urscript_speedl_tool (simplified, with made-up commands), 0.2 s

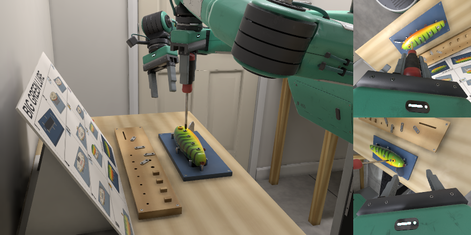R -31 276 992, 13 87 -48, -68 43 59, 70. L 34 204 863, 0 100 0, -45 0 -89, 29. Base. Camera 387, 1 34 94, 100 -3 0

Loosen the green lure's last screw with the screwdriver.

right: speedl(in_tool([0.000, 0.000, 0.000, 0.00, 0.00, 0.00]), a=5)
right: rq_move(94)
left: speedl(in_tool([-0.002, -0.002, 0.008, 0.00, 0.00, 0.00]), a=5)
left: rq_move(212)
set_base([0.000, 0.000, 0.00])
